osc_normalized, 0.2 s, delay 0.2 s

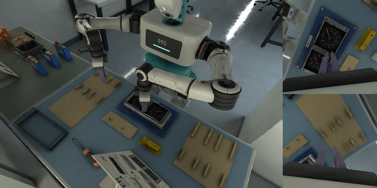R 376 -224 125, 0 0 -100, -69 -72 0, 28. L 358 57 59, 0 1 -100, 79 61 0, 8. Base. Camera 755 340 748, -52 -39 -76, -61 79 1

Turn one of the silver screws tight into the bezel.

[0.000, 0.000, 0.000, 0.000, 0.000, 0.000, 0.56, 0.000, 0.000, 0.000, 0.000, 0.001, -0.724, 1.00, 0.000, 0.000, 0.000]
